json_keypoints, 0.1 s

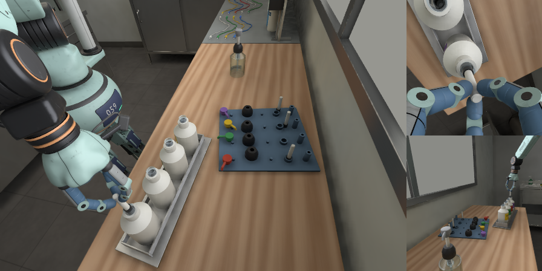R 407 -386 218, 17 -7 -98, 55 -82 16, 8, tips 0 -11 146, 11 6 146, -11 6 146. Base. Camera 642 -504 556, -23 64 -73, 97 23 -10
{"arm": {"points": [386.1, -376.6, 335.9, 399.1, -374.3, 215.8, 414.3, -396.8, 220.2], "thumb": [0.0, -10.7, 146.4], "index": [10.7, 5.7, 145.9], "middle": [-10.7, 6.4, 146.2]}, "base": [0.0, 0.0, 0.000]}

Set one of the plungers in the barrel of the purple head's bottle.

{"arm": {"points": [386.2, -376.7, 326.3, 401.2, -377.3, 206.8, 412.2, -393.7, 209.9], "thumb": [0.0, -5.8, 144.2], "index": [5.3, 2.6, 143.1], "middle": [-3.8, 2.2, 142.8]}}
